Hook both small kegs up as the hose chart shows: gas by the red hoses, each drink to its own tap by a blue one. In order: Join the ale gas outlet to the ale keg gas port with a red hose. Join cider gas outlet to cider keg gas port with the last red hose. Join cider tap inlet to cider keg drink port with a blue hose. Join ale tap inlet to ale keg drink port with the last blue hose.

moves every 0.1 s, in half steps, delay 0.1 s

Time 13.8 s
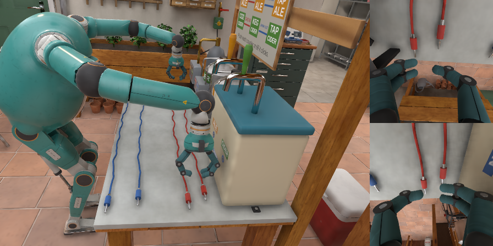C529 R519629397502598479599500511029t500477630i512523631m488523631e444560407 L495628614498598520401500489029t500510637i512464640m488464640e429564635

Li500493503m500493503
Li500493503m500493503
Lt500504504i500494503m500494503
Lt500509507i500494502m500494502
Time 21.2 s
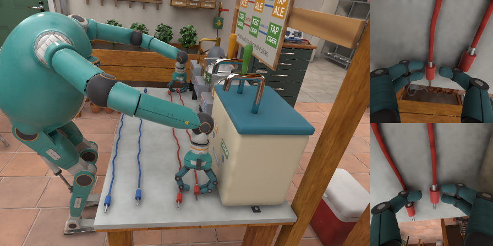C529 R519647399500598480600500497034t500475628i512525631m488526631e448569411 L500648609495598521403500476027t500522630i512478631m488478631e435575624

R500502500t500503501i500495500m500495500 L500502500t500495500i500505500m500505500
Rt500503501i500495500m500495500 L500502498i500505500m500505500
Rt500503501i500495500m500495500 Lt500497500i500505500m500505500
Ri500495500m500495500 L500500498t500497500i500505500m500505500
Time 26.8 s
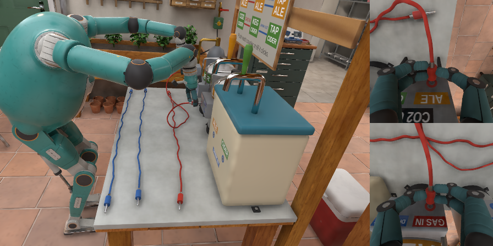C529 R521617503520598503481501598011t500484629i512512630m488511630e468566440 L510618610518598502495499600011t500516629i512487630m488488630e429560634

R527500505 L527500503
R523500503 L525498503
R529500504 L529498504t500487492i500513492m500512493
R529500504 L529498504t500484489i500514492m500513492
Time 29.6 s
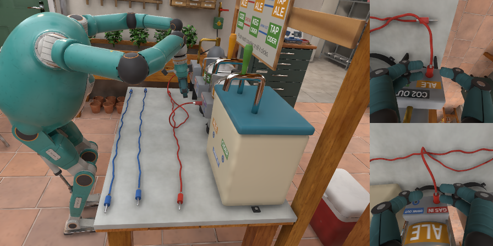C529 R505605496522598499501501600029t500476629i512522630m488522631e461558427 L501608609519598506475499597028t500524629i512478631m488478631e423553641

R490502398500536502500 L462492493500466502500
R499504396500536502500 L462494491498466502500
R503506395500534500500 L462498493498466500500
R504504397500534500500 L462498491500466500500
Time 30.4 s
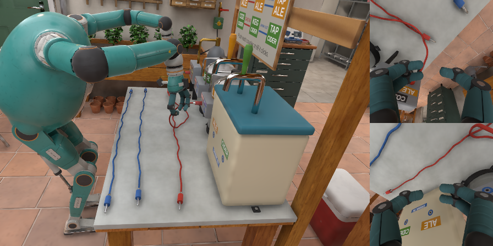C529 R503606451518598489551500586029t500477629i512522630m488522631e439548405 L485606606514598515431499572028t500524629i512478631m488478631e418550645

R504504397500534500500 L465514487500466500500
R503504395498536500500 L467518486500466500500
R504506397498536500500 L469522488498466502500
R503506395500534500500 L471526489498466502500
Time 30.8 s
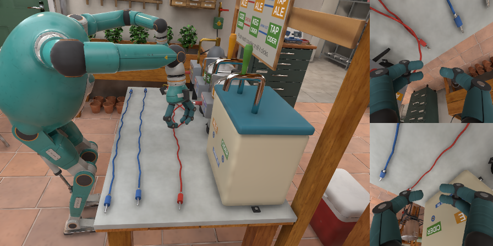C529 R504607426514598484574501568029t500477629i512522630m488522631e431544401 L476610603510598518413499549028t500524629i512478631m488478631e418552646

R503508395500534500500 L476528491500466500500e502506500
R504512397500534498500 L478532492500466500500
R503528404500536498500 L482534491500464500500
R503546414500536500500 L482534493500466500500
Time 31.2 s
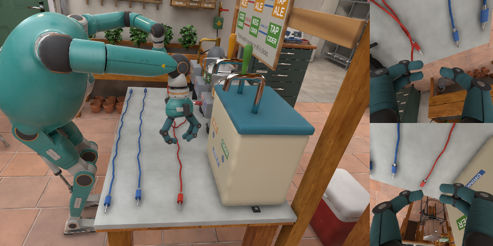C529 R505609407511598482587500550029t500477629i512522630m488522631e427543399 L472616601505598520404500529028t500524629i512478631m488478631e419554645

R504570430498534500500 L485536495500466500500
R504584448498532500500 L487536496500466500500
R503584467500530498500e524530505 L489534498500470498500
R502576481500528498500 L492528500500474498500
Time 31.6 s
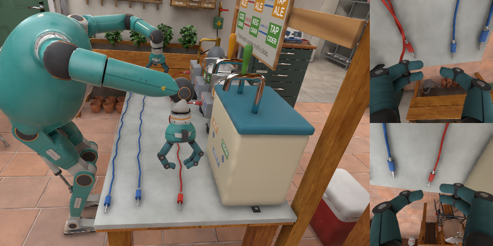C529 R505624393505598480597500526028t500477629i512522630m488522631e431549400 L469623600501598521400500503028t500524629i512478631m488478631e420558645

R502560489500522498500 L494524501500480500500
R500548492500514500500 L496518503500484500500
R501524494500508500500 L498508500
L500502500
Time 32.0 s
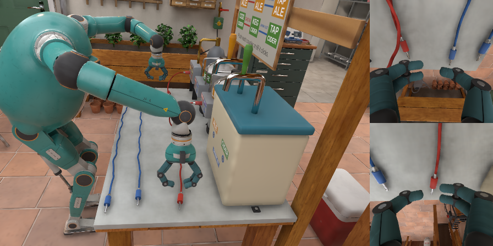C529 R506636390503598480599500512028t500477629i512522630m488522631e434554401 L467628600498598521401501489028t500524629i512478631m488478631e420560645

hold
hold
hold
R502504500500502500500 L504518499500496500500
R504510499500506500500 L508536500500494500500
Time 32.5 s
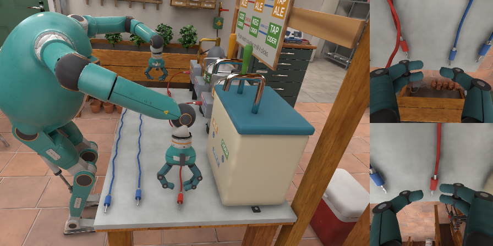C529 R506637390503598480599500511028t500477629i512522630m488522631e435554401 L468628600499598521401501489028t500524629i512478631m488478631e420561644

R506514499498510500500 L510548500500492502500
R505516497498512500500 L512552500500490500500
R505516497500512500500 L522550498500490500500
R504516499500510500500 L532540498500490500500e520518478
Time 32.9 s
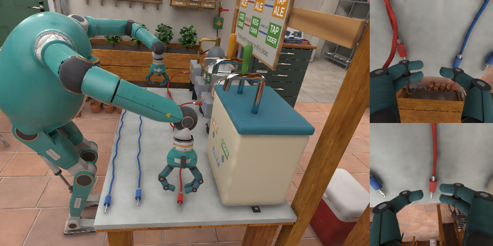C529 R507640389501598479600500503028t500477629i512522630m488522631e437557402 L470639600496598521402500482028t500524629i512478631m488478631e423567642

R504516497500510500500 L546524497500490500500
R504516497500510500500 L556508495500492500500
R502518500500508500500 L560500494
R500520500 L556502495i500500499
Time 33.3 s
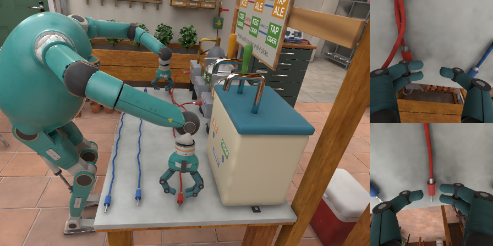C529 R508643389499598479600500496028t500477629i512522630m488522631e439560403 L480643599494598520403499476028t500524629i512478631m488478631e429570634

R500518500 L540514498500500498500
R500514500 L522526498m500499500
R500510500 L508528498
R500508500 L502522500
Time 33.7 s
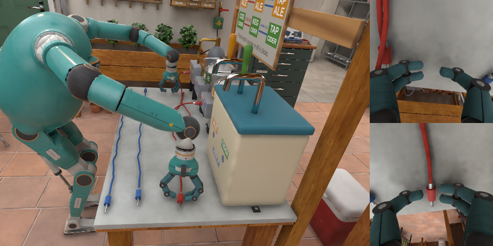C529 R508647389499598479600500495028t500477629i512522630m488522631e439562404 L487647598495598520403500476028t500524629i512478630m488478631e432573630

hold
hold
Li500500501
L500502500
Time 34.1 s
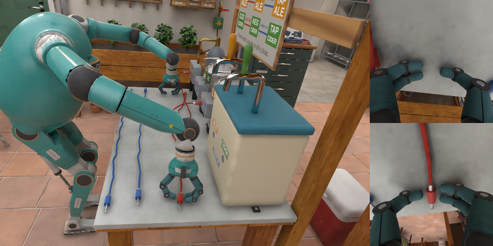C529 R508647389499598479600500495028t500477629i512522630m488522631e439562404 L487649599495598520403500476028t500524629i512478630m488478631e432573630

hold
hold
hold
R500502500t500505500i500495500m500495500 L494494501
L488484500
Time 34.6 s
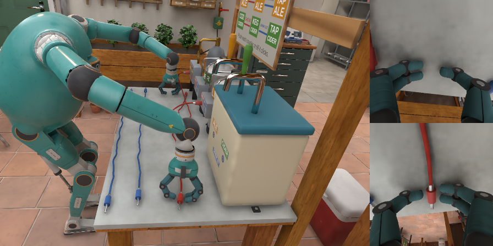C529 R508647389499598479600500495028t500477629i512522630m488522631e439562404 L487649599495598520403500476028t500524629i512478630m488478631e431573630

Rm500495500 L481474498
R500500500t500503500i500496501m500495500 L471470498
Ri500496501m500495500 L460470496e485476526
Rt500503500i500496501m500495500 L456470495
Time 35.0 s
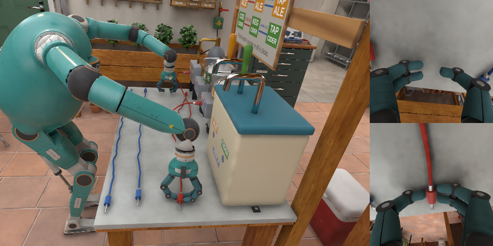C529 R508647389499598479600500495017t500482630i512516630m488516631e439562404 L482644598495598520403500476028t500524629i512478631m488478631e429569635

Rt500498500i500495500m500495500 L454470487500504500500
R498500500t500502498i500498499m500497499 L457472480500508502500
Rt500510494i500493496m500493496 L469476466500510502500
R500498498t500518489i500489493m500489492 L485478454500510500500
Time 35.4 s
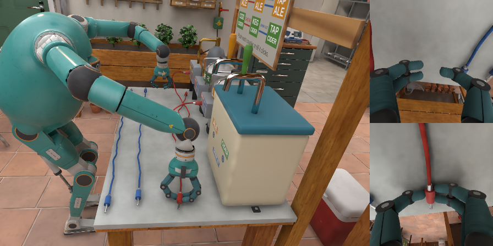C529 R507647389499598479600500495014t500482629i512513631m488512631e439562404 L473637595496598521402500480028t500524629i512478631m488478631e427566638

R497488496t500518489i500487492m500487492 L496482448500510500500
R494474491t500518490i500485492m500486492 L503484446498510500500
R484460483496502499500m500485492 L507486445500510502500
R476450474494504499500t500517489 L509488445500510502500
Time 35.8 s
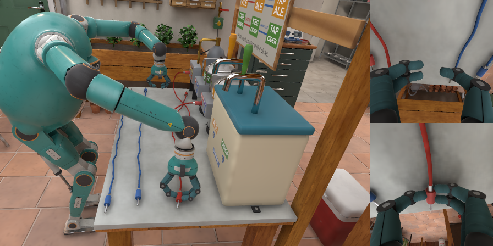C529 R506644388499598479600500495011t500485629i512513630m488512630e437558402 L472634584497598520401500487028t500524629i512478631m488478631e432566631

R463448460492504502500m500485491 L511490445500510500500e526492458
R453454448490504502500 L512490447500510500500
R445462440490504502500 L516488448500510500500
R443468438490504502500 L518490447500510500500
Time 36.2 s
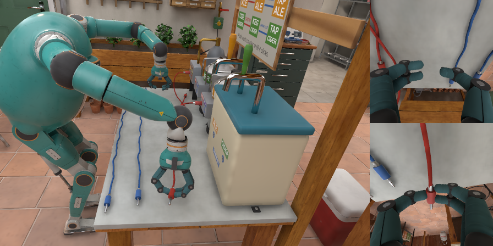C529 R496632377498596471600500492011t500485629i512513630m488513630e429549399 L475631570498598521400499496028t500524629i512478631m488478631e437565622

R443470438490504502500 L522490449500510498500
R441472439490504502500 L527492450500512498500
R442472436488504502500 L529494453500512500500
R442472436488504502500t500515490i500486492 L534494454500510500500
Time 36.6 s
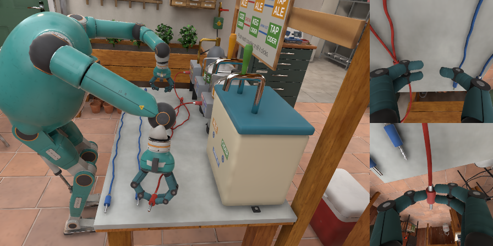C529 R485627365496594465599500489011t500485629i512513630m488513630e421539398 L480629561500598521400500503028t500524629i512478631m488478631e442565611

R443472438490504502500t500512493i500489494m500488494 L538494458498510500500
R443470438490504500500m500489494 L539496460498510498500
R440470437490504500500e468470502 L542498463500510498500
R443472440490504502500 L544498467500510498500
